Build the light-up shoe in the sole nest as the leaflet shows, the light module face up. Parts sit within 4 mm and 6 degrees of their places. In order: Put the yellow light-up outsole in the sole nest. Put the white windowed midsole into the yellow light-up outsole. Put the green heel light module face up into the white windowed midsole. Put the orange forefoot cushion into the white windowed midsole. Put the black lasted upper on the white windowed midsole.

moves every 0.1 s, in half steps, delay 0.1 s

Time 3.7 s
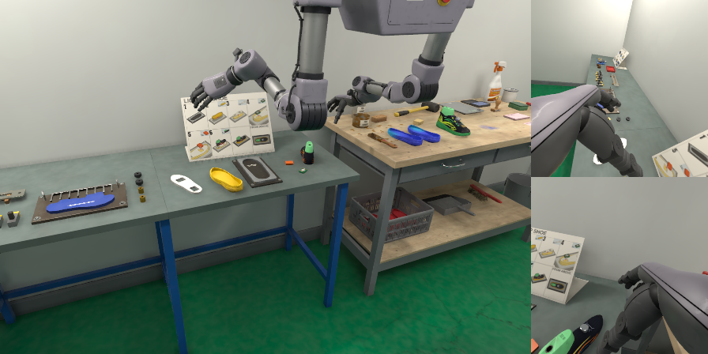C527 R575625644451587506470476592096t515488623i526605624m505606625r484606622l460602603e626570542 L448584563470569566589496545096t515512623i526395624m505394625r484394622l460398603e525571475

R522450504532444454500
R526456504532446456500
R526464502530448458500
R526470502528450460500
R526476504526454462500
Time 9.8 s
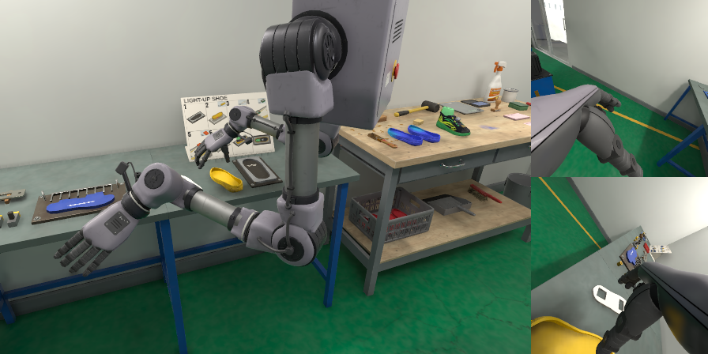C527 R449649560480594527412495453096t515488623i526605624m505606625r484606622l460602603e544606515 L399623403433569529536496593096t515512623i526395624m505394625r484394622l460398603e515608390

hold
hold
R500502500
hold
hold
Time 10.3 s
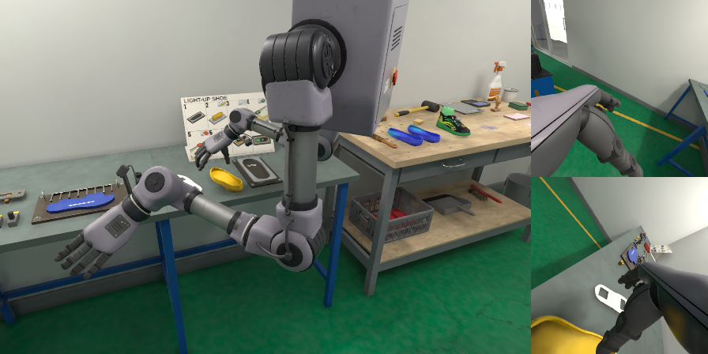C527 R449650560480594527412495453096t515488623i526605624m505606625r484606622l460602603e544609515 L399624403433569529536496593096t515512623i526395624m505394625r484394622l460398603e515611390

Rm500499500
Rm500485500r501492501l500499501
Rm500453485r503462496l504480506
Ri500499500m500446465r505438470l511449497
Rm500461454r504449450l512440470
Rm500484466r501476456l507462452
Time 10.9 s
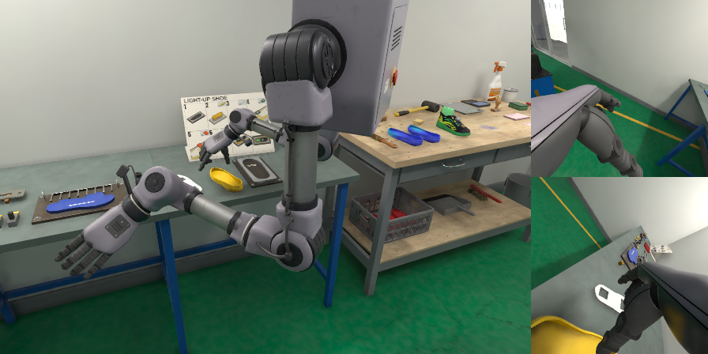C527 R449650560480594527412495453075t515488623i526604625m505552599r489550603l469561606e544609515 L399625403433569529536496593096t515512623i526395624m505394625r484394622l460398603e515611390

Rl502488465
Rr500499493l500500486
Rr500501495l500500496
R510506512t500503501i499492501l500501497
R524516532t500507501i499491501
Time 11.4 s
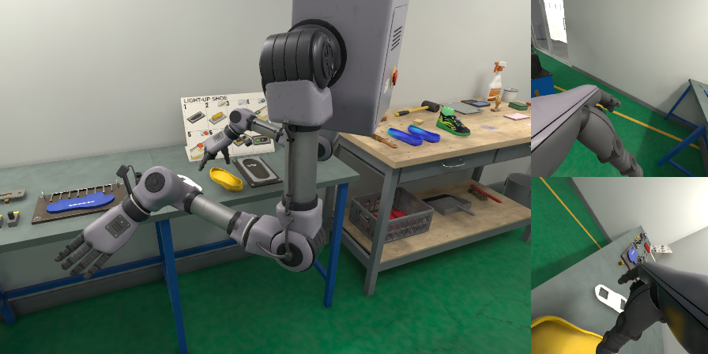C527 R449650560480594527412495453071t515488623i526604625m505543575r489540567l473537561e544609515 L399625403433569529536496593096t515512623i526395624m505394625r484394622l460398603e515611390

R540530550500498500500t500509501i499493501
R548540560t500504501i500494501
R542542552500498500500t500515503i498481501m500500497r500500498l500500498
R530540536t500502500i500499500m500500499r500500499l500500499
R514528516t500504500i500499500
